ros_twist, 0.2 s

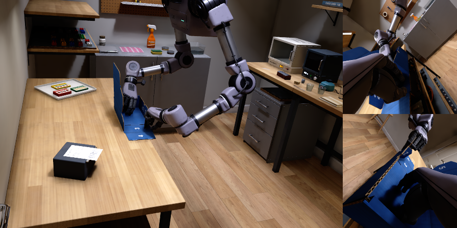R 298 -28 839, 33 4 -94, -1 100 4, 57, tips 15 11 124, 24 82 125, 5 82 125, -11 40 66, -27 38 59. L 229 180 848, 27 -39 -88, -3 91 -42, 13, tips 15 -34 123, 22 -62 124, 5 -61 124, -11 -40 66, -27 -38 59. Base. Camera 652 1407 1485, -36 -84 -40, -93 34 11

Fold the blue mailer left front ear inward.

right_twist: {linear: {x: 0.000, y: 0.000, z: 0.000}, angular: {x: 0.00, y: 0.00, z: 0.00}}
right_gripper: {position: 0.056}
right_thumb: {thumb_x: 0.000, thumb_y: 0.000, thumb_z: 0.000}
right_index: {index_x: 0.000, index_y: 0.000, index_z: 0.000}
right_middle: {middle_x: 0.000, middle_y: 0.000, middle_z: 0.000}
right_ring: {ring_x: 0.000, ring_y: 0.000, ring_z: 0.000}
right_little: {little_x: 0.000, little_y: 0.000, little_z: 0.000}
left_twist: {linear: {x: 0.076, y: -0.073, z: 0.001}, angular: {x: -0.09, y: 0.36, z: -0.10}}
left_gripper: {position: 0.006}
left_thumb: {thumb_x: 0.008, thumb_y: -0.052, thumb_z: -0.016}
left_index: {index_x: -0.001, index_y: 0.010, index_z: -0.007}
left_middle: {middle_x: 0.000, middle_y: 0.014, middle_z: -0.008}
left_ring: {ring_x: 0.000, ring_y: 0.000, ring_z: -0.016}
left_little: {little_x: 0.000, little_y: 0.000, little_z: -0.011}
cmd_vel: {linear: {x: 0.000, y: 0.000}, angular: {z: 0.00}}
